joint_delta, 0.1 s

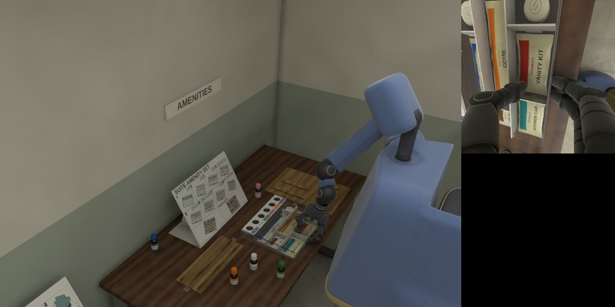R joints 69 74 -110 137 -53 -44 -40, 433 -371 30, 25 0 -97, -97 1 -25, 44, tips 0 -33 177, 15 33 179, -15 33 178. Torso joints 872. Base. Camera -95 1083 1365, 47 -72 -52, -84 -55 0

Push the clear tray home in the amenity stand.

R502496504493499503500485i500496500m500496500 B500500500
